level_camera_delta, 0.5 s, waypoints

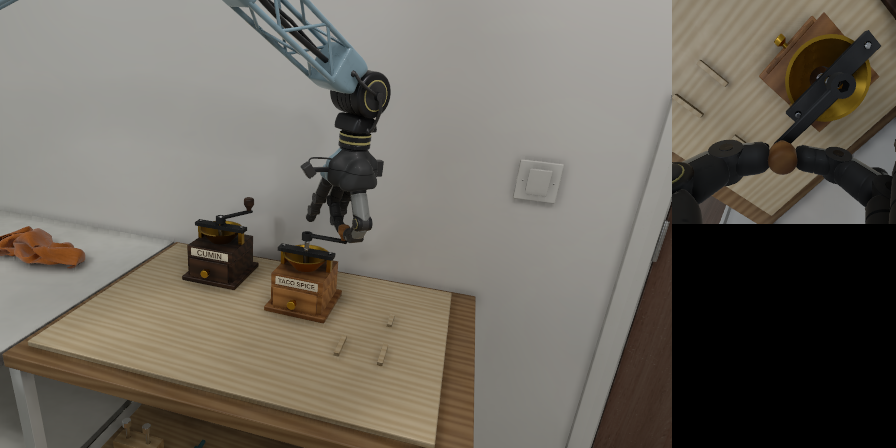R 40 367 902, -3 100 1, -40 -2 92, 17, tips 0 -22 157, 30 108 170, 0 18 159, -30 96 176. Camera 550, 2 36 93, 100 -6 0

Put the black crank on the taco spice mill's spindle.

R500515500500500500485t500512494i500501500m500481489r500500500
